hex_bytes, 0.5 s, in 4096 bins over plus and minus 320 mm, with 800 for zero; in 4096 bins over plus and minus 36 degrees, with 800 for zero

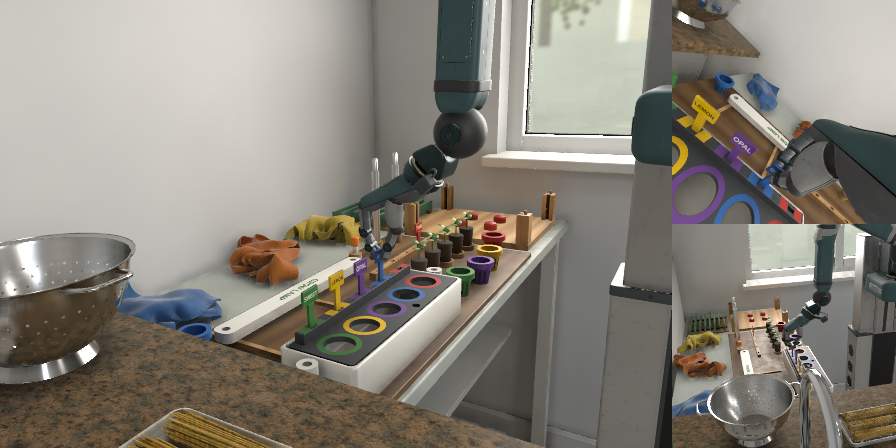R 61 279 859, -7 100 6, -82 -9 57, 1, tips 15 39 124, 21 54 126, 4 55 125. Base. Camera 427, -1 26 97, 100 4 0

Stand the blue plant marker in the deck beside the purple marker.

800800800800800800D3A8007C4803801842801800837800800800800
